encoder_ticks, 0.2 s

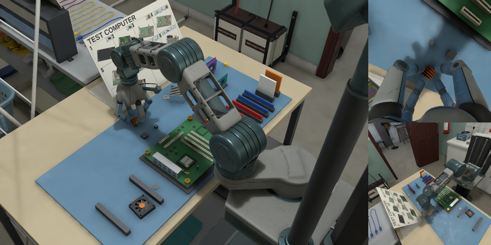R joints -44 50 49 74 -1 61 -81, 641 71 44, -7 1 -100, 24 97 0, 41, tips 0 -30 157, 30 0 157, 0 30 158, -30 0 157. Torso joints 575. Base. Camera -167 724 1070, 46 -52 -72, -75 -66 1
1547,2616,2606,2891,2039,2738,1125,41,0,-30,157,30,0,157,0,30,158,-30,0,157,575,0,0,2048

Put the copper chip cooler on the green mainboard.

1548,2616,2621,2895,2037,2720,1130,41,0,-30,157,30,0,157,0,31,158,-30,0,157,575,0,0,2048
